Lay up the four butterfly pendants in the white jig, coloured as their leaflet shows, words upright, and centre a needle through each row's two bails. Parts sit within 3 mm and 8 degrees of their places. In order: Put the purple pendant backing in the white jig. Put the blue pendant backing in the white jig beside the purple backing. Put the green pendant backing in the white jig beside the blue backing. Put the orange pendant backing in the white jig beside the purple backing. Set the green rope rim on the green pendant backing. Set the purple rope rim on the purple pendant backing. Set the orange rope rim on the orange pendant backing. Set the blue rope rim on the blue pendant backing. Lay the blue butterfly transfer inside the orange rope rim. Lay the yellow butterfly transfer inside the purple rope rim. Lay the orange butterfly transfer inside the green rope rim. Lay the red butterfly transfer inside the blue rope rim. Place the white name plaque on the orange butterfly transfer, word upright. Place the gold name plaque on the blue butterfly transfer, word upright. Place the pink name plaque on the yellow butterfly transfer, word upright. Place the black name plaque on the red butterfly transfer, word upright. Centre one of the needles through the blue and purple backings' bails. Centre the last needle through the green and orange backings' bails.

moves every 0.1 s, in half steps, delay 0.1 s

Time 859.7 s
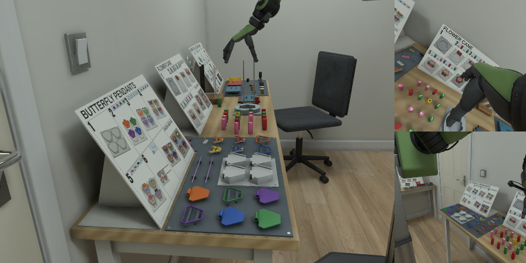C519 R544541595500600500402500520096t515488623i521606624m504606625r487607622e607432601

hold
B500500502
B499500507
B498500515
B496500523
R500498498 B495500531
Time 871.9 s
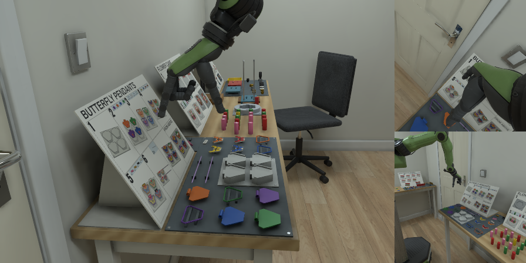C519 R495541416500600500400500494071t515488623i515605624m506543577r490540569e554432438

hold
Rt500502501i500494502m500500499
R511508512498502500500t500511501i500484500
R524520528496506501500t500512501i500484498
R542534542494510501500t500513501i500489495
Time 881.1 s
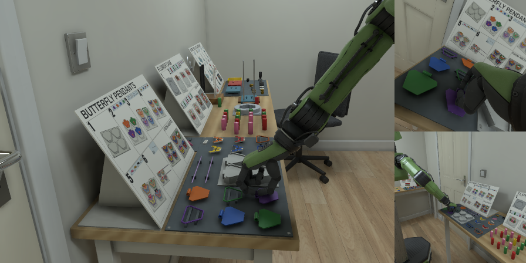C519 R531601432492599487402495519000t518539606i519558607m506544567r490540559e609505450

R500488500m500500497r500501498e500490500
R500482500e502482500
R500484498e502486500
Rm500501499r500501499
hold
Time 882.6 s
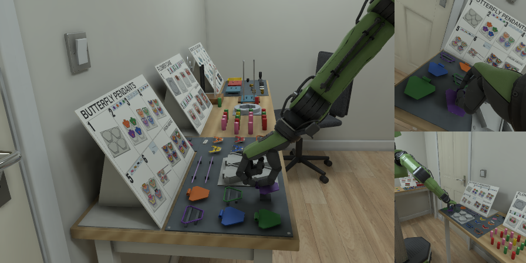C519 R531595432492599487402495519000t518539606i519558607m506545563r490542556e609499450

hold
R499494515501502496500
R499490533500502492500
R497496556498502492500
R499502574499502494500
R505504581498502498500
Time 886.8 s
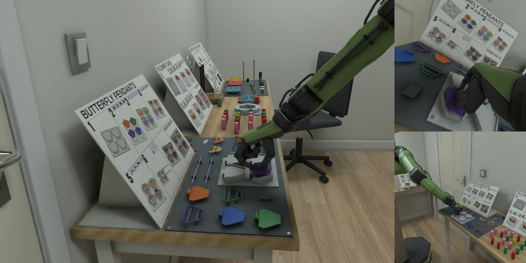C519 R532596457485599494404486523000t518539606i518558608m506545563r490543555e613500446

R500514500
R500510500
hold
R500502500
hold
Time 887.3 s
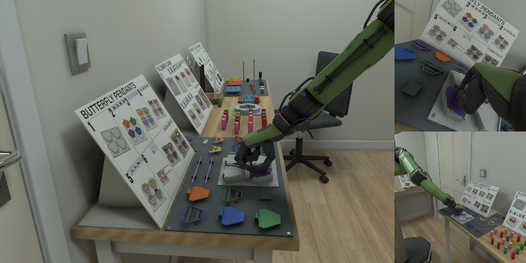C519 R532598457484599495404486523000t518539606i518558608m506545563r490543555e613502446

R500502500500500500500
Rt501504498
Rt500502499i500498499
Rt500499500i500501500
Rt500498500i500502500
Rt500496500i500504500
Ri500502500
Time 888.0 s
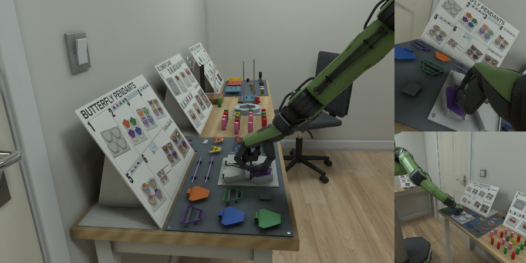C519 R532598458484599495404486523000t518538605i518560607m506545563r490543555e613503446

hold
Rt500497501
hold
Rt500497502
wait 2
R500494500500500498500t500491502i499505500m500499502r500499502
R500484498497498495500t499486502i499508500m500499506r500498506
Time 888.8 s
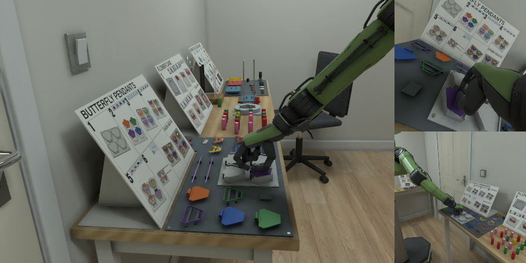C519 R532597458485599494404487523005t518533606i518562607m506544564r490543556e613501446

R498474490494496491500t499488500i499507500r500498507
R500470482491492488500t499495499m500500506r500498506
R502472471490492484500t500500499m500500505r500499505
R503476465490492482500t500502500m500500504
R503484467490494484500m500500503r500500502
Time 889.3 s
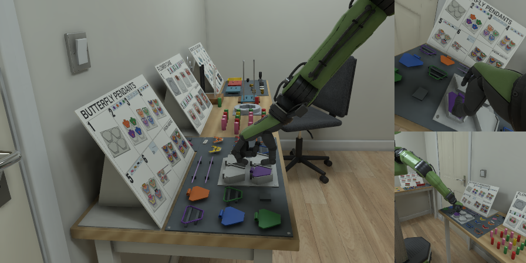C519 R533591452498599487402500518018t517524606i517569607m506543573r490540565e603486452

R505490474491496488500
R503496485r500500501
hold
hold
hold
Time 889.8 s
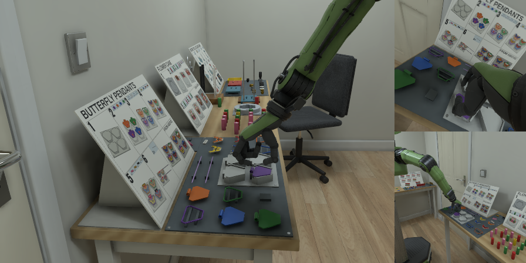C519 R534589448503598483402506516017t517525606i517569607m506543574r490540566e598482453

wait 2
R500510500e496508501
R500524500e496522501
R500532500e496530501
R500526500e498526500
R500512500e498512500
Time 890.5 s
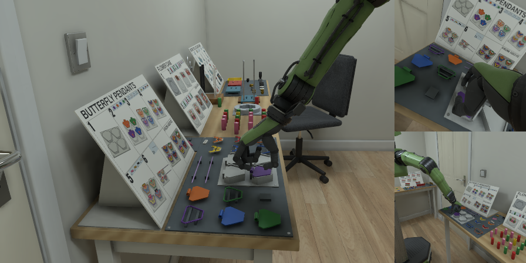C519 R534594448504598483402506516017t517525606i517569607m506543574r490540566e598487453

Re498502500
hold
hold
hold
R500504500503500504500
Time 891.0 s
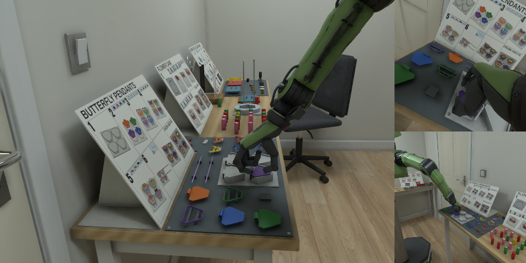C519 R534595448504598483402506516017t517525606i517569607m506543574r490540566e598487453

R502508498504502507500
R502508498504502507500
R502508498503502505500
R500506498503502504500
R498506498
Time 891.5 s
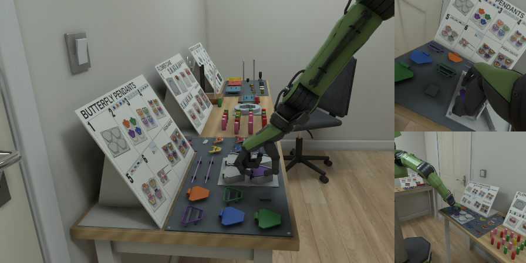C519 R534597448498599486402501518017t517525606i517569607m506543574r490540566e604493452

R500504500500500502500
hold
hold
hold
R499500504
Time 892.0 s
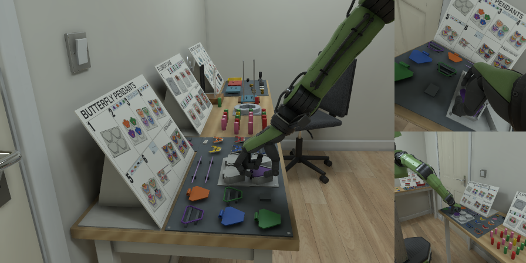C519 R534598448497599486402500518017t517525606i517569607m506543574r490540566e605494451

R498500511
R500500508
hold
hold
hold
R500494500500500498500
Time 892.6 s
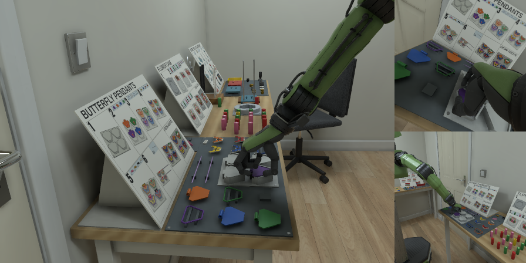C519 R534598450497599486402500518017t517525606i517569607m506543574r490540566e605494452

R498490500497500495500
R490488502497500496500
R484490503500500502500
R488494501
hold
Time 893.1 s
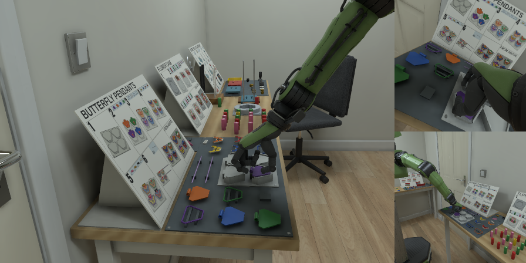C519 R532595450498599485402501518017t517525606i517569607m506543574r490540566e602491452

R500500500
hold
hold
hold
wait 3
R505502497499498496500
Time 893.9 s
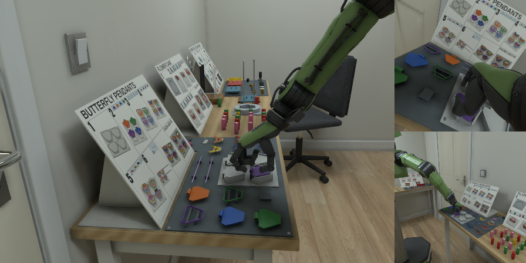C519 R531595450498599486402500518017t517525606i517569607m506543574r490540566e602491452

R511502494499498494500
R513502493496498493500
R513502493496498493500
hold
R502500500
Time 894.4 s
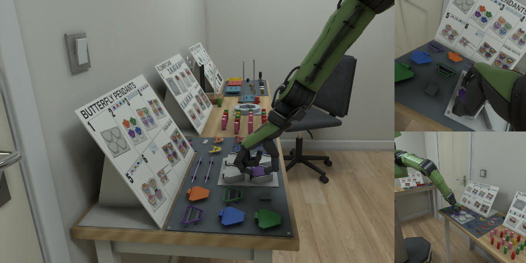C519 R534596449503599484402506516017t517525606i517569607m506543574r490540566e599488453

hold
hold
R502502500502500502500
R502504500505502503500
R502504498505502503500
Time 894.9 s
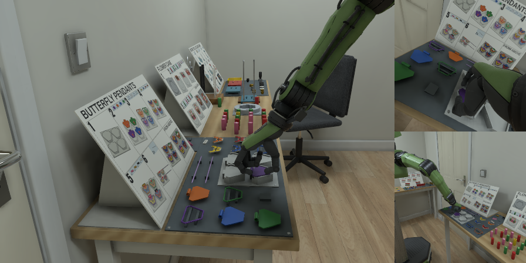C519 R535597449503599485402505517017t517525606i517569607m506543574r490540566e600489453

R502504498503502504500
R502504498503502504500
hold
R500502500500500502500
hold
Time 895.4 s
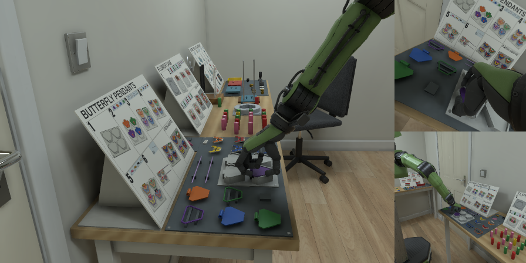C519 R535597449500599487402503518017t517525606i517569607m506543574r490540566e603491452

hold
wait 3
R500500502
R499500504
R499500504
hold
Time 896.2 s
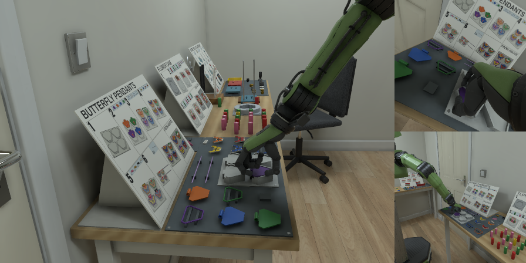C519 R535598450500599487402502518017t517525606i517569607m506543574r490540566e603492452

hold
hold
R498496500500500498500
R496492501499500496500
R488490502500500500500
R480490502501500506500
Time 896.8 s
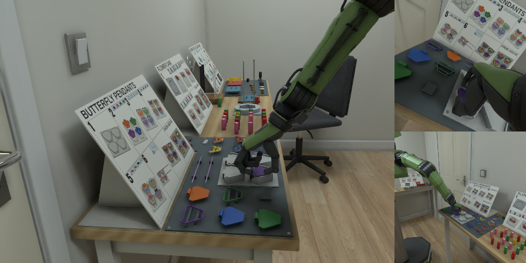C519 R534596450501599487402503518017t517525606i517569607m506543574r490540566e601490452

R480492504502502508500
R484496503504502507500
R490498502503502505500
R496500499
hold
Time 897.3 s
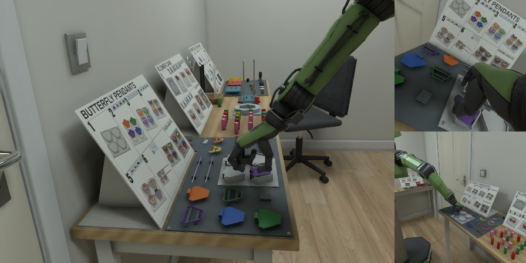C519 R530595451495599489402498519017t517525606i517569607m506543574r490540566e603492452

hold
hold
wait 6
R502496510493502497500t500505500i500495500
R506492521489504494500
R506488529483504489500
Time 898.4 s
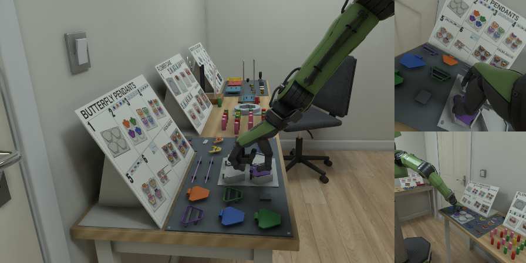C519 R530594453497599484402500521012t517528607i517566608m506543574r490540566e601490452

R507484531481506488500t500502500i500497500
R503484524485506487500
R501486516490504490500t500498500i500499500
R502492508495502495500t500501499i500496499m500500499r500500498
R500498502498502498500t500499500i500499500m499500500r501500500
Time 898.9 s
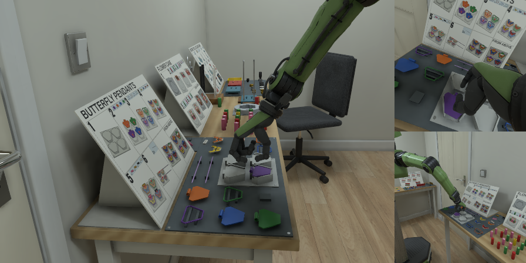C519 R532591458505596473404512524009t517529606i518563608m506543574r490540566e593484453

Rt500503499i500497499m500500499r500500499
Rt500501500i500502500m500500501r500500501
R500500500
hold
R500504500
R500514500e500516500
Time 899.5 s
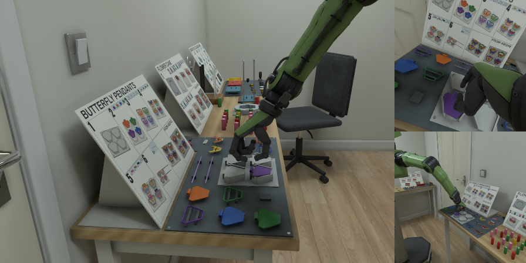C519 R532591458505596472404512524007t517531606i518563607m506543574r490540566e593484453

R500524500e500524500
R500524500e500524500
hold
hold
hold
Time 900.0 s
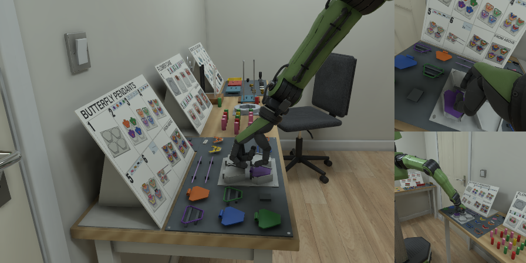C519 R532596458505596472404512524007t517531606i518563607m506543574r490540566e593488453

hold
hold
hold
hold
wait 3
R500504498504502501500
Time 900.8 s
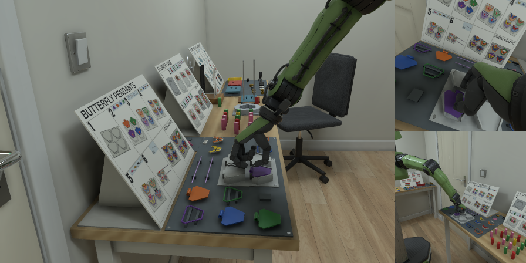C519 R532595458505596472404512524007t517531606i518563607m506543574r490540566e593488453

R500508498509502504500
R500508498509504504500
R500508498507504505500
R500506498505502503500
R500504500505500503500
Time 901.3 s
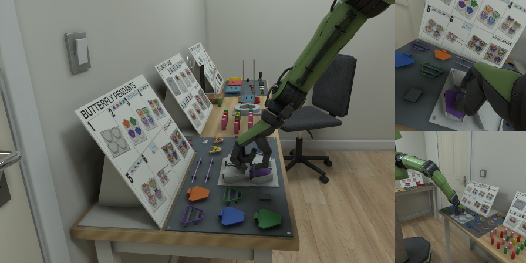C519 R532598458501598479404507527007t517531606i518563607m506543574r490540566e596491453

R500502500
hold
hold
Rt500505500i500496500
hold
Ri500495500
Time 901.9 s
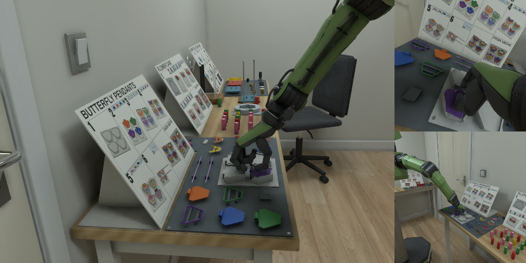C519 R532598458501598480404506527004t517533606i518562608m506543574r490540566e597491453

Ri500495500
Ri500495500
Rt500501500i500495500
Rt500502500i500495500
Rt500498500i500499500
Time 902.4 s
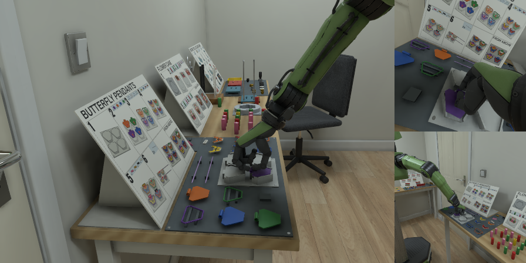C519 R531598458501598480404506527000t517536606i519555608m506543574r490540566e597491453

Rt501501499i501498498m500500499r500500499
Rt501504497i501496496m500500497r500500497
Rt501504498i501496497
Rt500504498m500500497r500500497
Rm500500497r500500497
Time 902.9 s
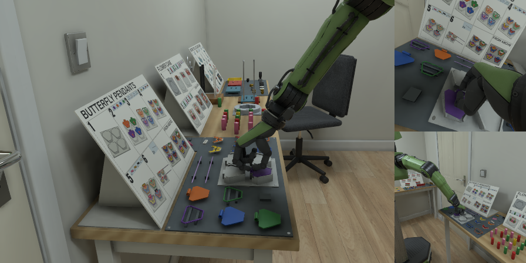C519 R531598458501598480404506527000t518536606i519554607m506543572r490540563e597491453

Rm500500497
Rm500500497r500500497
R500496500
R500486500m500500497r500501497e500486500
R502478498e500478500
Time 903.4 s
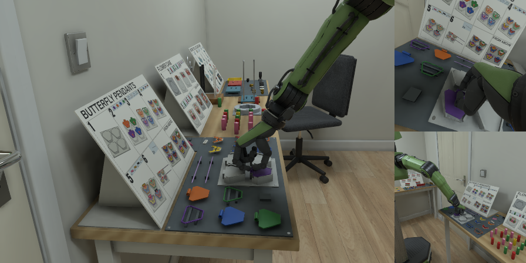C519 R531597458500598480404506527000t518536606i519554607m506543567r490540559e597490453

R502478498m500500497r500501498e500480500
hold
hold
Rm500501498r500501499
hold
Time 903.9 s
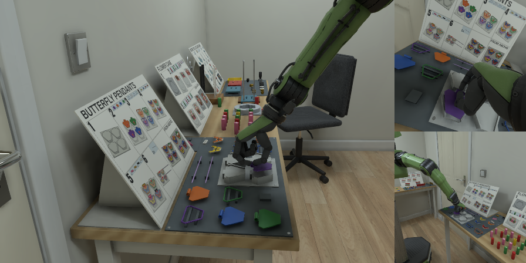C519 R532594458500598480404506527000t518536606i519554607m506543564r490542557e597488453

hold
R500494500500492498500
R498490500499484496500
R498490500499482496500
R498492500500484498500
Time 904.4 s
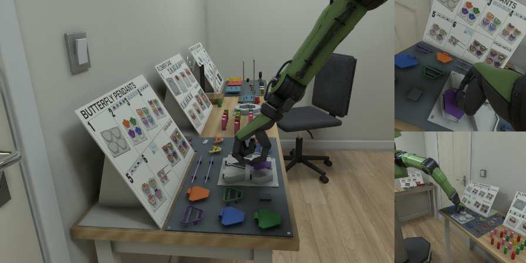C519 R531593458504598480402508519000t518536606i519554607m506544563r490542556e594485453

R500494498498490498500
R500496498
R500498500500498500500
hold
hold
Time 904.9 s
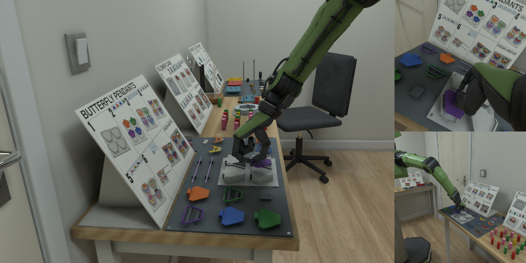C519 R531592458506598479401509513000t518536606i519554607m506544563r490542556e593484453

R500502500
R500508500e500510500
R500518500e500520500
R500524500e500524500
R498518500e500518500
hold
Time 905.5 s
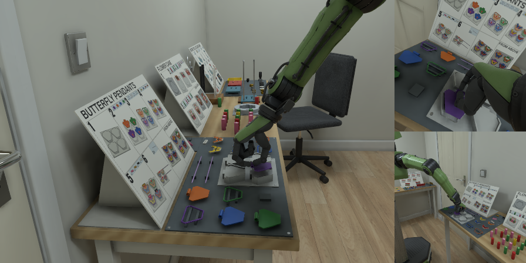C519 R532596458506598479401509514000t518536606i519554607m506544563r490542556e593489453

hold
hold
hold
hold
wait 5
R502504498502502502500
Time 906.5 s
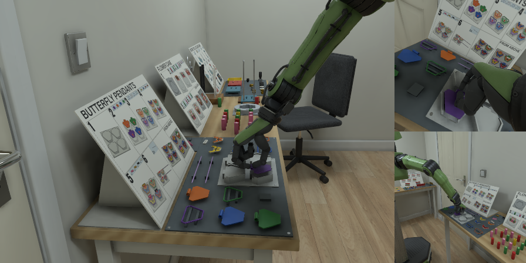C519 R531596458506598479401509514000t518536606i519554607m506544563r490542556e593489453

R502508498507504503500
R502508498507504505500
R502506498505504503500
R502504500505504503500
R500502500
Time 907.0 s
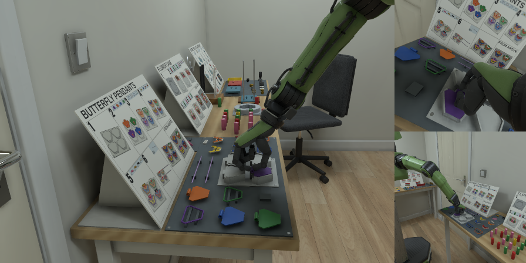C519 R532598458502599484402505517000t518536606i519554607m506544563r490542556e597491453

R500502498
hold
hold
hold
Ri500497499r500501500
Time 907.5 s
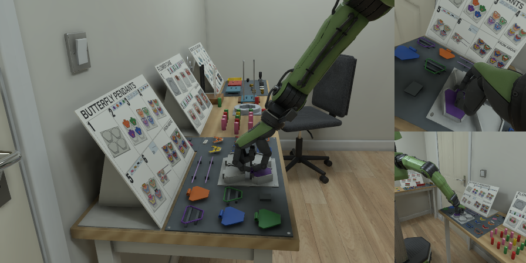C519 R531598458502599484402505518000t518536606i519554608m506544563r490542556e597492453

Rt500501500i500499500r500501500
Rt500499500i500501500r500499500
Rt500497500i500502499r500499500
Rt500496500i500504500
Ri499505500m500500501r500500501
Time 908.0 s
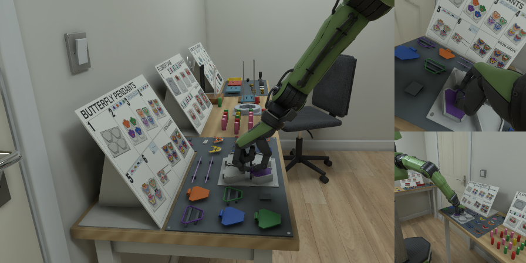C519 R531598458502599484402505518002t517533606i519557607m506544563r490542556e597492453

Rt500499500i499505500m500499506r500499505
Rm500499508r500498506
Rm500499507r500498506
Rm500500506r500499505
Rm500500502
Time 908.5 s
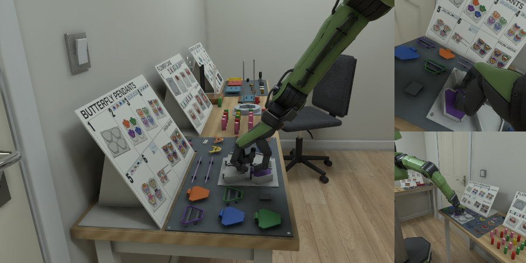C519 R531598458502599484402505518005t517533606i518562607m507543571r490540564e597492453

Rm500500502r500500502
Rm500501502
R500498500t500498500i500501500r500500501
R500494500498498498500
R496490499493496495500
R480480484491496494500
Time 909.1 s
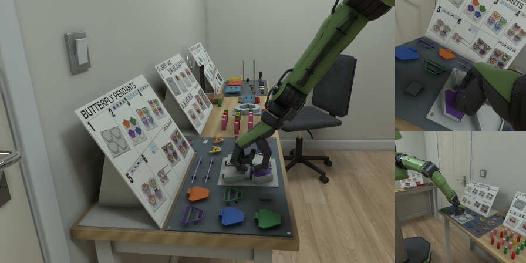C519 R531597458503599483402506517007t517531606i518563608m507544574r490540566e595490453

R460472465491496496500
R445466444
R438466429498502500500
R440464421502506502500
R445462415505506505500
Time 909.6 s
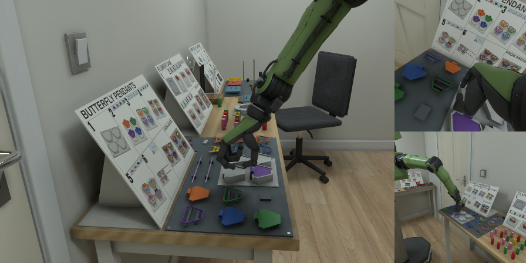C519 R519590445505597478402509516008t517531606i518563608m507544574r490540566e582481452

R455460411506506507500
R463456412506508507500
R471452412506508509500
R480450416506508511500
R492458434506506509500
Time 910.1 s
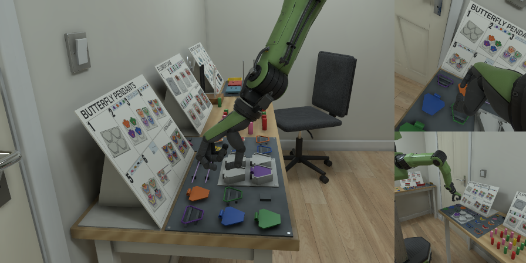C519 R508578421497599484403501523008t517531606i518563608m507544574r490540566e570471448

R497470456503504505500
R499484478
hold
R500500500500500500500
hold
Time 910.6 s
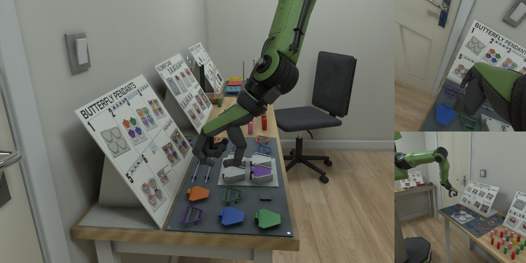C519 R507573413493599486403497525008t517531606i518563608m507544574r490540566e567468446

hold
hold
R500508500e502510502
R500522500e502524502
R500538500e498536498
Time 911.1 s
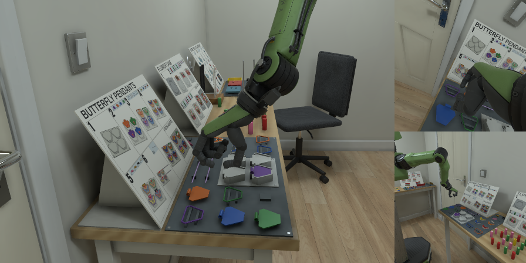C519 R508575413493599487403497525008t517531606i518563608m507544574r490540566e567471447

R500550498e491540496
R500556498e487540495
R498554498e489540494
R498550498e496542499
R500550498e500544500
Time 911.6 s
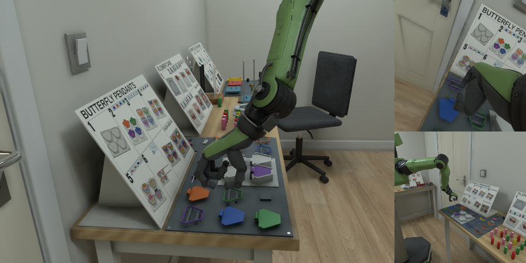C519 R508587413495599487403499525008t517531606i518563608m507544574r490540566e565480446

R500550498e500546500
R500546498e504546501
R498536498e514548507
R498520498e511532506
hold
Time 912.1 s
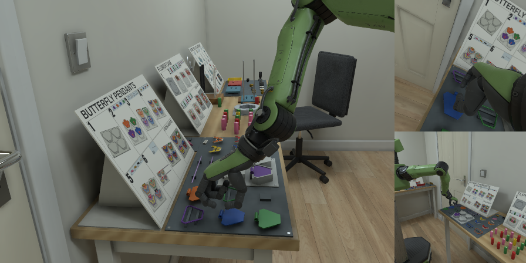C519 R507598413493599486403497525008t517531606i518563608m507544574r490540566e566494446

hold
hold
hold
hold
hold
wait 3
